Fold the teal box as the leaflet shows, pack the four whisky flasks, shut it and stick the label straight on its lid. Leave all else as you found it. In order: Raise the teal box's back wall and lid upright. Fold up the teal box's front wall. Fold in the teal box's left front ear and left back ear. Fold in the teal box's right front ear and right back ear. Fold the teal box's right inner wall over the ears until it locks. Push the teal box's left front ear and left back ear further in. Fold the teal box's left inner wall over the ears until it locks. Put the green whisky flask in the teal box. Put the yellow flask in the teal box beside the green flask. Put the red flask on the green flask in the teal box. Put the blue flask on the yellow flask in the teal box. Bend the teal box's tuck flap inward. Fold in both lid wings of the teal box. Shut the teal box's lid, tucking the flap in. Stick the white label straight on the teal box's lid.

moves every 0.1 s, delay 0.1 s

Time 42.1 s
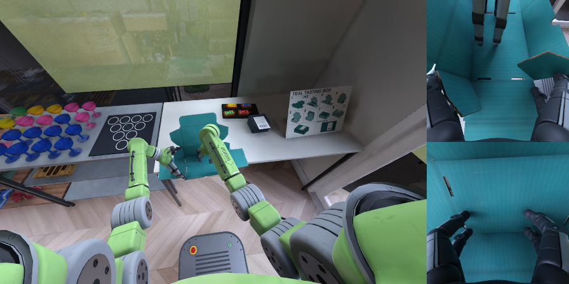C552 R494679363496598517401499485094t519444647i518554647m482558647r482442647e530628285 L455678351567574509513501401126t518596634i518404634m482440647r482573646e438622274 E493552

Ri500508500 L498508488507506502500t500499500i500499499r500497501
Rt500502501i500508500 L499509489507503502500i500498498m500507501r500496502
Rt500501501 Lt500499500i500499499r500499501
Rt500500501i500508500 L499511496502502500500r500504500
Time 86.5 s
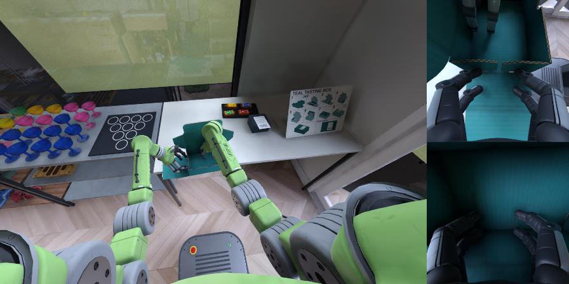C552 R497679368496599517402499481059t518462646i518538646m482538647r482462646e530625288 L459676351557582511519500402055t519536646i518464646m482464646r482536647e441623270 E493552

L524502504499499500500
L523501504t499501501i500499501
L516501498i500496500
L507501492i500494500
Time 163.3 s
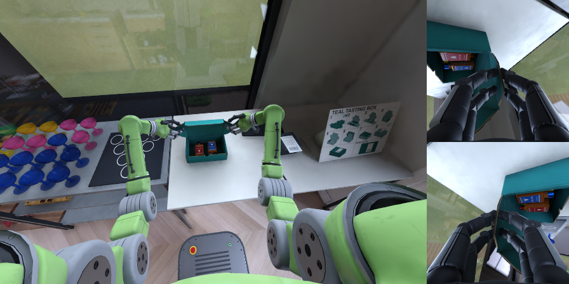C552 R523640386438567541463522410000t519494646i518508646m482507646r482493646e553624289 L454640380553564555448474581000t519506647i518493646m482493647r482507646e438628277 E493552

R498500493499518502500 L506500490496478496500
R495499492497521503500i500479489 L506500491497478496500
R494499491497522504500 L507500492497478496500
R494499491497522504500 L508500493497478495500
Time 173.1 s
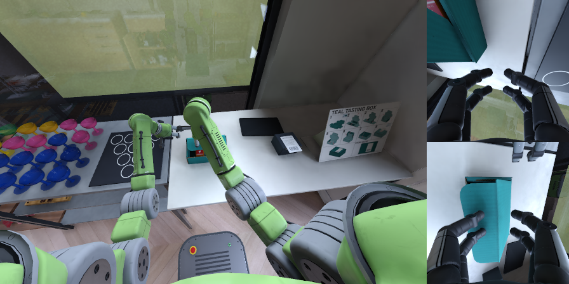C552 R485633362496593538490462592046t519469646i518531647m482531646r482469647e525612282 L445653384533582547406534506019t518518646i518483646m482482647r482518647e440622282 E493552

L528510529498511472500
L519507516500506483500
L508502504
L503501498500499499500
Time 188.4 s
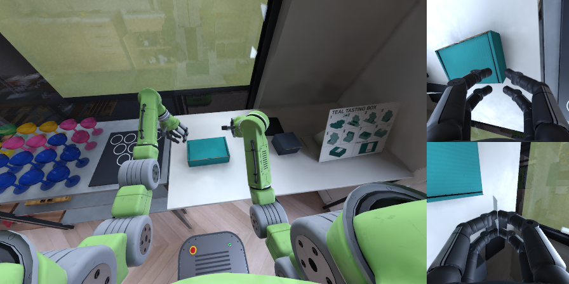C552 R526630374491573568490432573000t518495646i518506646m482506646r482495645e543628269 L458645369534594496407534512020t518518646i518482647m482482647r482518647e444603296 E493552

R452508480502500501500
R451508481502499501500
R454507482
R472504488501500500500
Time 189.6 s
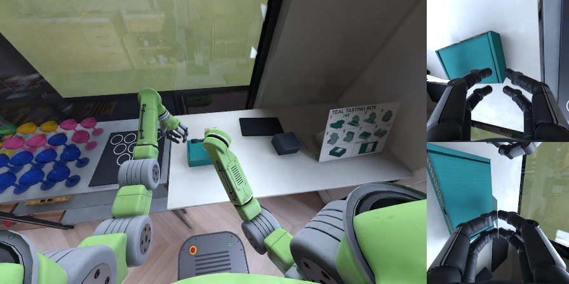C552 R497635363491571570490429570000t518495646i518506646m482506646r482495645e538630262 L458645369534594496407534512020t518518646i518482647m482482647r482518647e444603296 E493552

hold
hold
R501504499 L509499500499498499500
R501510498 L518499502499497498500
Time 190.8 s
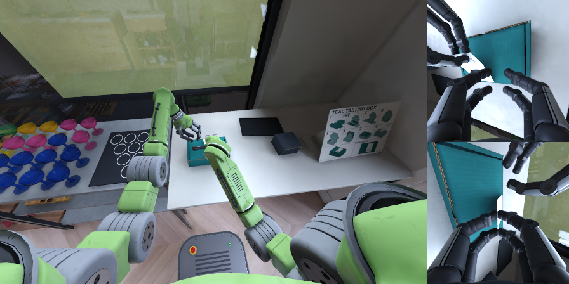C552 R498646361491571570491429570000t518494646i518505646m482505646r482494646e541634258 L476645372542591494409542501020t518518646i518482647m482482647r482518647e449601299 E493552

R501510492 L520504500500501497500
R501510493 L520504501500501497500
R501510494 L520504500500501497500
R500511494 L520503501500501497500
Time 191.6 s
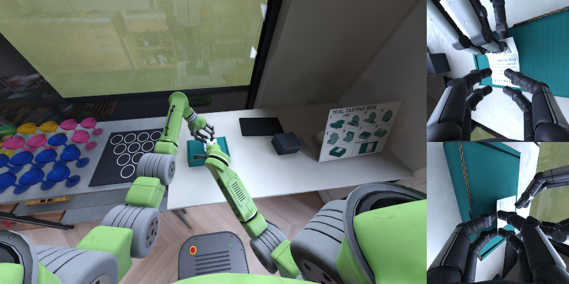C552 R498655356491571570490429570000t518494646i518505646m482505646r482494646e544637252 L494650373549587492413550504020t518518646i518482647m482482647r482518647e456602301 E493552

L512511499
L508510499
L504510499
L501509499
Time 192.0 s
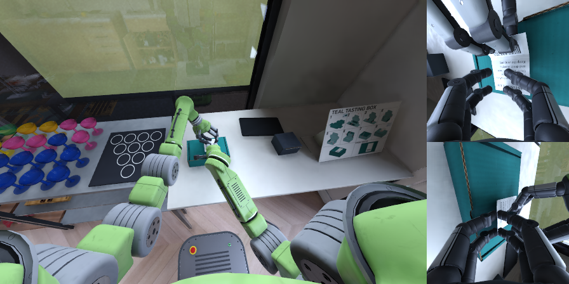C552 R498655356491571570491429570000t518494646i518505646m482505646r482494646e544637252 L499655373549587492413550504020t518518646i518482647m482482647r482518647e458604302 E493552

L500508499
Re500505501 L500509498
L500508498t500502501r500504501
Lt500504502r500506502
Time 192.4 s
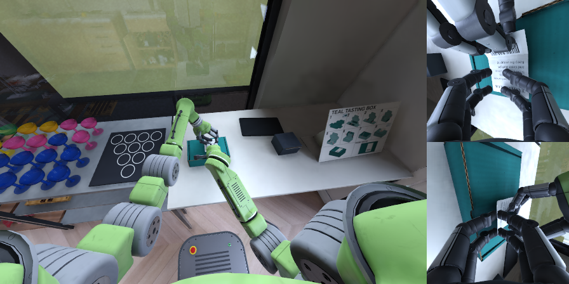C552 R499656356491571570490429570000t518494646i518505646m482505646r482494646e545637252 L499657374549587493413550504017t519515645i518482647m482482647r482513644e458605302 E493552

Lt500505503r500509503
Lt500506503r500510504
Rt500509495i500486493m500486492r500512494 Lt500507503r500511504
Rt500503499i500495498m500495498r500504499 Lt500508503r500512504
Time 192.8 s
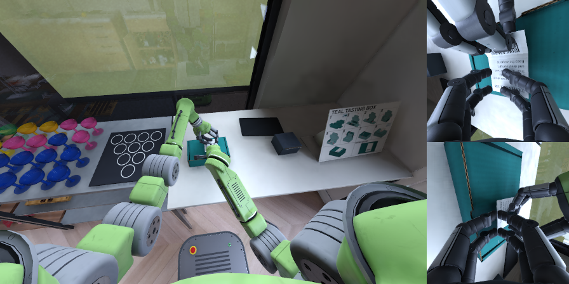C552 R499656357491571570490429570000t518494646i518505646m482505646r482494646e544637252 L499657374549587493413549504016t519514645i518482647m482482647r482513644e458605302 E493552

Rt500499500i500501500m500501500r500499500 Lr500513504
Rt500499500i500501500m500501500r500499500 Lt499509503r500514504
Rt500498500i500502500m500502500r500498500 Lr500515505
Rt500498500i500503500m500503500r500498500 Lt499510503r500515505
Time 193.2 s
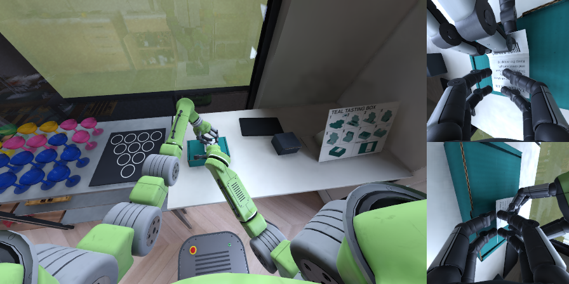C552 R498656357491571570490429570000t518492647i518506646m482506646r482492647e544637253 L499657374549587493413550504017t519515646i518482647m482482647r482514645e458605303 E493552

R500499499t500495499i500507500m500507500r500494499 Lr500516505
Rt500488499i500512500m500512500r500488499 Lt500510503
Rt500487499i500511500m500511500r500487499 Lr500516504
Rt500489499r500489499 Lr500517504
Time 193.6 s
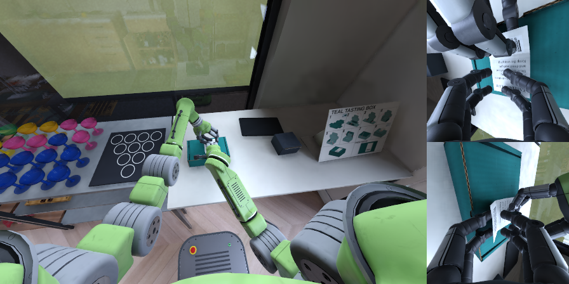C552 R498656357491570570491429570016t518482647i518514646m482514646r482483646e544637253 L499657375549587493413550504019t518517646i518482647m482482647r482515646e458605303 E493552

Rm500504500r500492499 Lt500510503r500518504
Rt500498500i500499500m500498500r500497500
Rt500507498i500491497m500490497r500508498 Lr500519504
Rt500514497i500483494m500483494r500517495 Lt500510503
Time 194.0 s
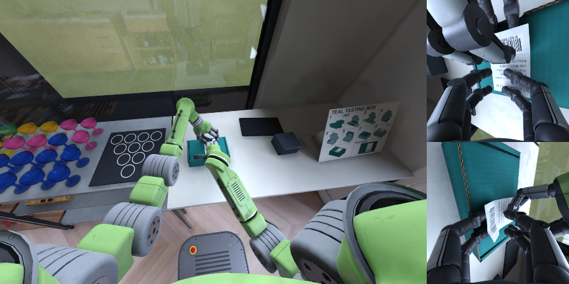C552 R498655357491570571491429570027t518475646i518519646m482518646r482478646e544637253 L499657374549587493413550504019t519517646i518482647m482482647r482515646e458605302 E493552

Rt500515496i500482493m500482493r500520494 Lt500510503r500519504
R500499498t500509497i500488495m500489495r500514495 Lr500520504
Rt500504499i500496500m500496500r500507498 Lt499511503
Rt500501501i500502503m500500502r500503500 Lr500520504
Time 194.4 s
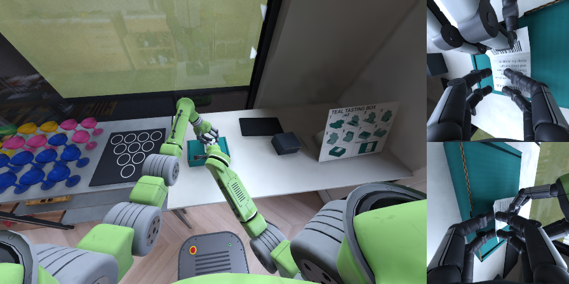C552 R498656357491571570491429570000t518488643i518503640m482504641r482490643e544638252 L499656375549587493413550504019t519518647i518482647m482482647r482516646e458605303 E493552

R500498497t500499501i500504503m500502502r500500501 Lr500521504
R500499497t500498501i500504502m500504502r500499500
R500499496t500499501i500503502m500502502r500500501 L498510497
R501499492i500503502m500503502r500499500 Lr500521504
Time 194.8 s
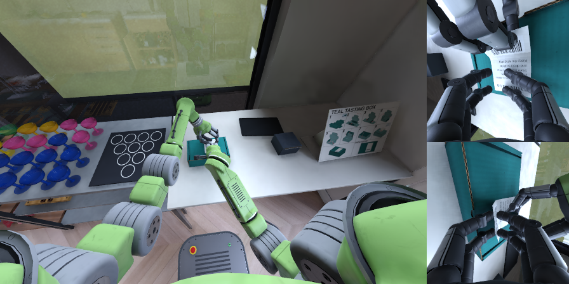C552 R498656356491570570491429570004t518486645i518506643m482506644r482489645e544638252 L499656375549587493413550504020t518518647i518482647m482482647r482517646e458605303 E493552

R501499487
R502499485r500501499 Lr500522505
R503498484500500500500i500501501m500501501
R503497480
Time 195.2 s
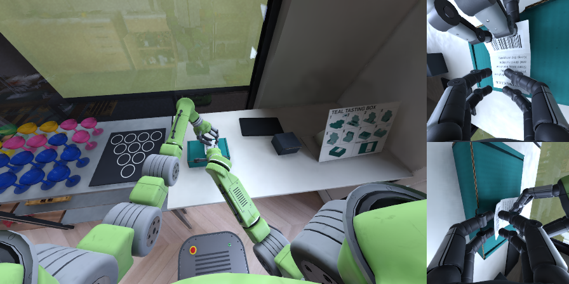C552 R499656352490570570490429570006t518486646i518508645m482508645r482486648e547638249 L500656374549587493413550504020t518518647i518482647m482482647r482517646e458605302 E493552

R504494476t500498501i500507501m500507501r500498499 Lt500510502r500523504
R504492474t500493501i500511501m500512501r500492500
R503493476 Lt500509502r500522504
R501496485 Lt500508502
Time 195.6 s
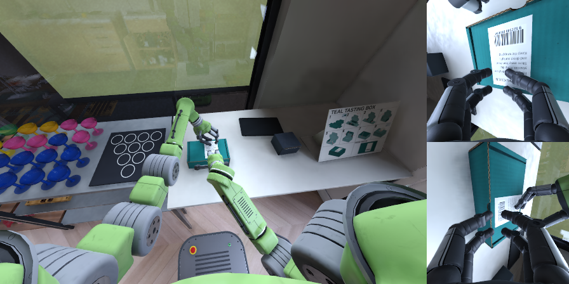C552 R500653342490570571491429569017t518482647i518516646m482516647r482483647e551637243 L499656375549587494413550505021t518519647i518482647m482482647r482518646e458605303 E493552

R500499495i500503500 Lt500507502
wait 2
Lt500506502
hold
R499501502
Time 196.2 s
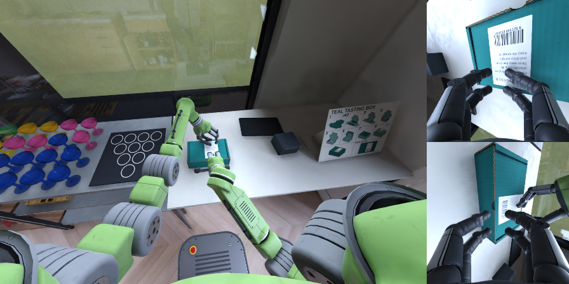C552 R500652339491570570491429570025t518480647i518520647m482521647r482479647e553636241 L499656375549587494413550505021t518519647i518482647m482482647r482518646e458605303 E493552

Lt500505502
R499501501
hold
hold
R509485499493502499500 L501504491499499506500t500507502i500498500m500498500r500524504e505508493
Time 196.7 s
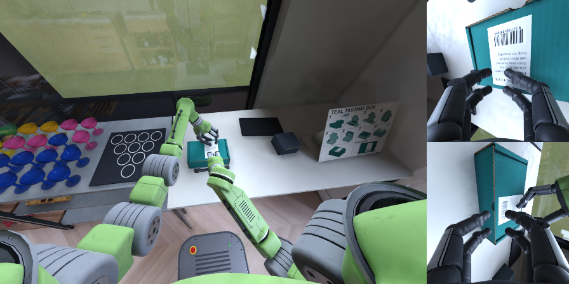C552 R500653340491570570490429570025t518480647i518520647m482521647r482479647e553636241 L499656375549587494413550505020t518518647i518482647m482482647r482518646e458605303 E493552

R520471498487503499500e484493518 L503498484500498512500r500525504
R528470502487502499500 L504496481500498514500
R532475507488502498500 L503496480500497514500t500498499
R536479513489501498500 L501498480500495515500t500496498r500511501
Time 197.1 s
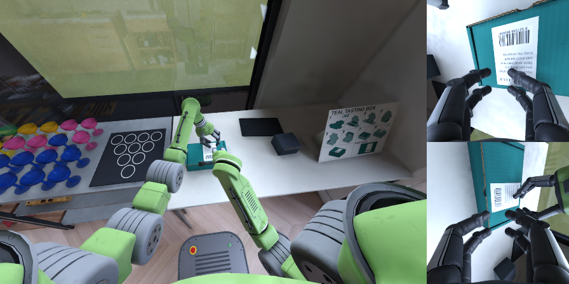C552 R508645339493580560492439579025t518480647i518520647m482521647r482479647e548635246 L500655370537593496407537503028t518525649i518480647m482481647r482530649e462608297 E493552

R538483517491500499500 L498501481500494516500t500496498r500502500
R539485518492501499500 L497501482501494517500r500493499
R539485518491501498500 L497502483501494516500t500499500r500484497
R538485518491500498500 L497504485500496513500t500499500r500483497
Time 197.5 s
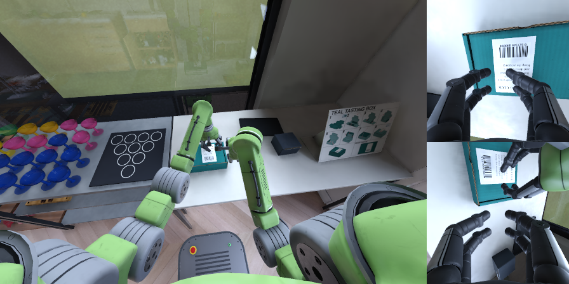C552 R524637346495588548492452587025t518480647i518520647m482521647r482479647e545628256 L499655362514599499401514495025t518521647i518480647m482480647r482538650e467610291 E493552

R535485517492500499500 L498507489500497509500
R522491510 L499509494
L499511497r500497499
R499499498 L499508497
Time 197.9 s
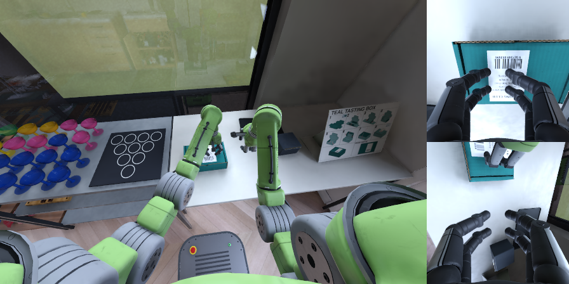C552 R538632352495593537491462592025t518480647i518520647m482521647r482479647e546620267 L498659357500600500400500490024t518520647i518480647m482480647r482522647e470612287 E493552

L499507497
L500503498
L500496498r500499501
L500485498499500500500
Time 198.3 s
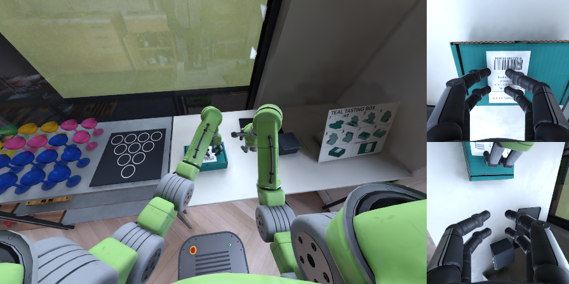C552 R539632352496593538491462592025t518480647i518520647m482521647r482479647e546620267 L498659358500600501400500490024t518520647i518480647m482480646r482520646e470613287 E493552

L497474498
L488471495500501499500
L476473492500502497500
L465475490499502495500
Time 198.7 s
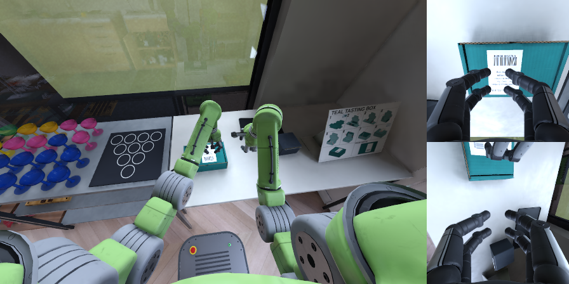C552 R538632352496593538491462592025t518480647i518520647m482521647r482479647e546620266 L496650356501600501400501491024t518520647i518480647m482480647r482520647e469608286 E493552

L458477488499502494500
L455478487499502493500
L454477486499502493500
L455477486499503494500
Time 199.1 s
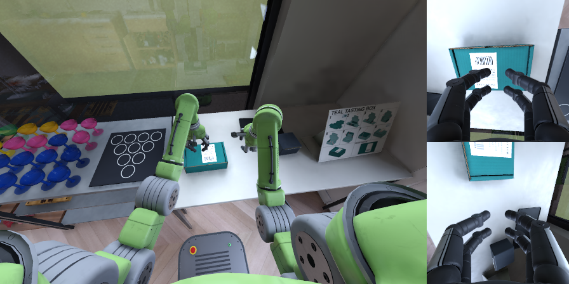C552 R539632352496593538491462592025t518480647i518520647m482521647r482479647e546620266 L480640352510600500401510494024t518520647i518480647m482480647r482520647e459604281 E493552

L458479487499503495500
L474487492
L491496497499500499500
hold
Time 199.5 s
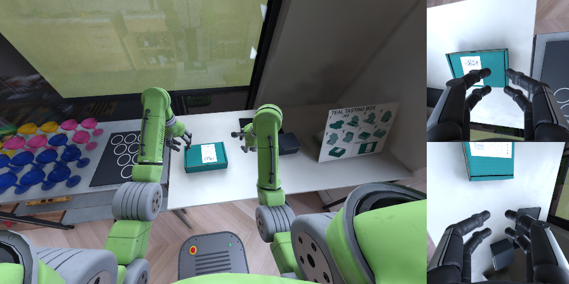C552 R539632352496593538491462592025t518480647i518520647m482521647r482479647e546620267 L464632347517599499402517497024t518520647i518480647m482480647r482520647e451598276 E493552

hold
hold
hold
R500499498
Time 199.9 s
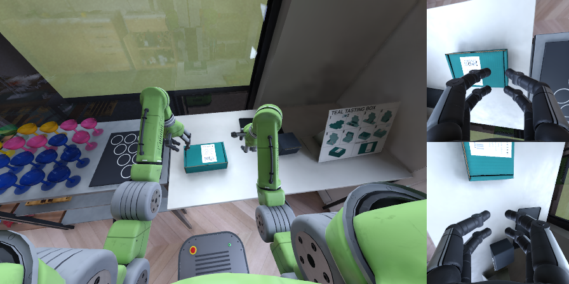C552 R539632352496593538491462592025t518480647i518520647m482521647r482479647e546620266 L463632347517598499402517497024t518520647i518480647m482480647r482520647e450597276 E493552

R500499497 L500499499
R500499498
hold
hold
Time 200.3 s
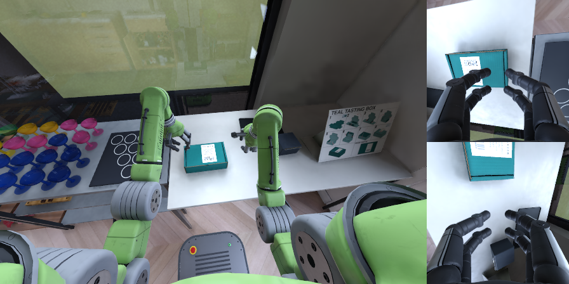C552 R539632352496593538491462592025t518480647i518520647m482521647r482479647e546620266 L463632347517598499402517497024t518520647i518480647m482480647r482520647e451597276 E493552

hold
L519511501501499502500
L538522502501497505500
Re500501501 L545527503500496506500e521512503
L545526503500496506500e521505504
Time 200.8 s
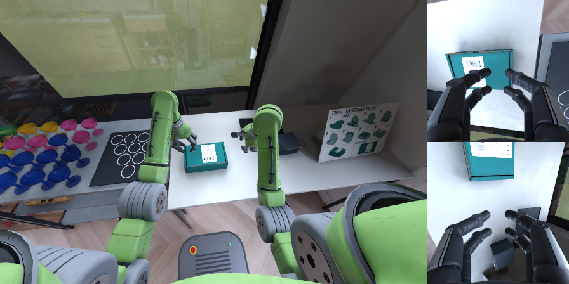C552 R539632352496593538491462592025t518480647i518520647m482521647r482479647e546620266 L472637348514599499401514495024t518520647i518480647m482480647r482520647e455602277 E493552

R500499499 L543526503501496506500e521506505
L539526503501496506500
L528527502501497505500
L516526501501498504500
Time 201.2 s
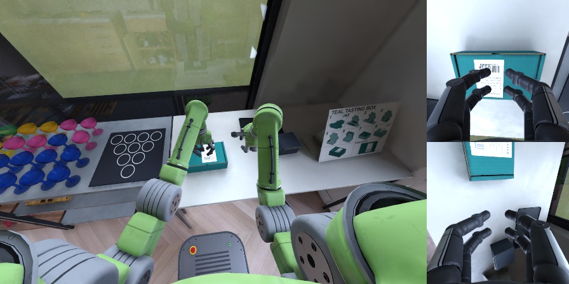C552 R538631352496593538491462592025t518480647i518520647m482521647r482479647e546620266 L490648350504600499401504489024t518520647i518480647m482480647r482520647e464604279 E493552

L507521500
L501515499
L500512499
L499510499
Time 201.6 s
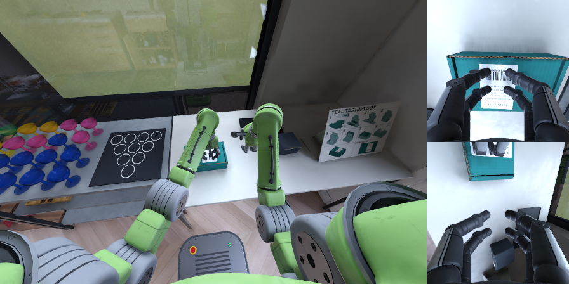C552 R538631352496593538491462592025t518480647i518520647m482521647r482479647e546620266 L494658350500600500401500487024t518520647i518480647m482480647r482520647e467608279 E493552

L499507498500500500500r500501500
L499505498
L499495498
L499484498
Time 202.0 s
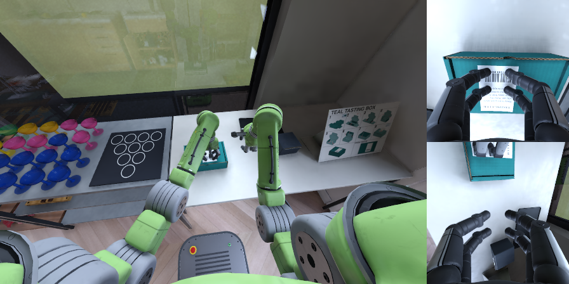C552 R538631352496592538491462592025t518480647i518520647m482521647r482479647e546620267 L494659351500600501401500487024t518520647i518480647m482480646r482520646e467609280 E493552

L497473499
L492470497500500499500
L477471495500501496500
L462472493499503494500
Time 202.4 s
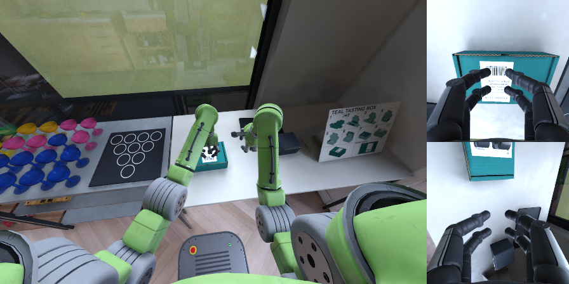C552 R538631352496593538491462592025t518480647i518520647m482521647r482479647e546620266 L493650350501600501401501487024t518520647i518480647m482480647r482520647e466604279 E493552

L455473493499503493500
L454474493499503492500e477492493
L454474492499503493500e478491495
Re500500500 L457475493500503494500e480489496
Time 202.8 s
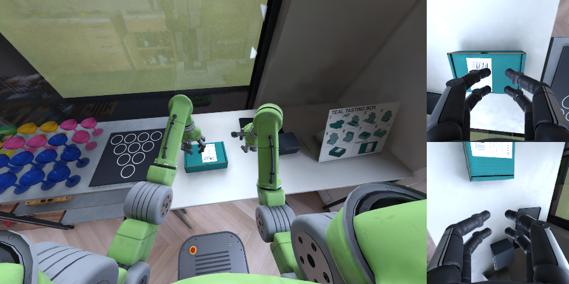C552 R539631352496593538491462592025t518480647i518520647m482521647r482479647e546620267 L476638348511599500401511491024t518520647i518480647m482480647r482520647e456600275 E493552

L474485495500502496500
L491495497
hold
hold
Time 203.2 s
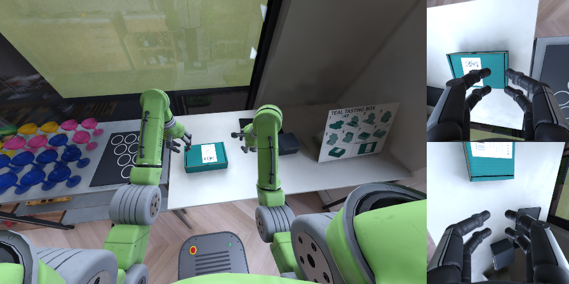C552 R539632352496593538491462592025t518480647i518520647m482521647r482479647e546620267 L464632346518598500402518494024t518520647i518480647m482480647r482520647e451597274 E493552

hold
L500500499
hold
hold
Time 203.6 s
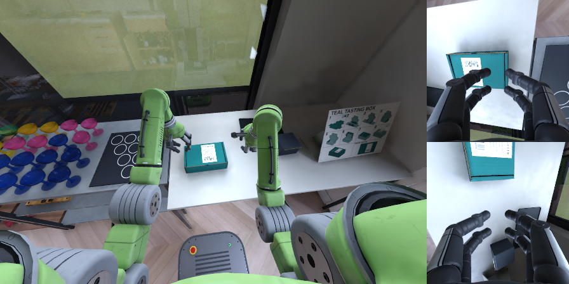C552 R539632352496593538491462592025t518480647i518520647m482521647r482479647e546620266 L464632346517598499402517494024t518520647i518480647m482480647r482520647e451597274 E493552

hold
hold
hold
hold
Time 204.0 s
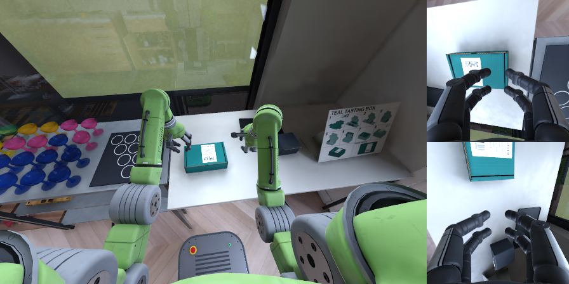C552 R539632352496593538491462592025t518480647i518520647m482521647r482479647e546620266 L464632346517598499402517494024t518520647i518480647m482480647r482520647e451597274 E493552

hold
hold
hold
hold
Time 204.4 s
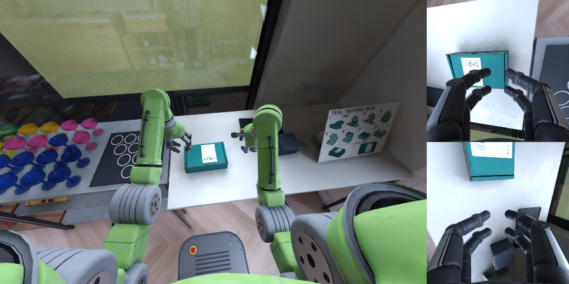C552 R539632352496593538491462592025t518480647i518520647m482521647r482479647e546620266 L464632346517598499402517494024t518520647i518480647m482480647r482520647e451597274 E493552

done
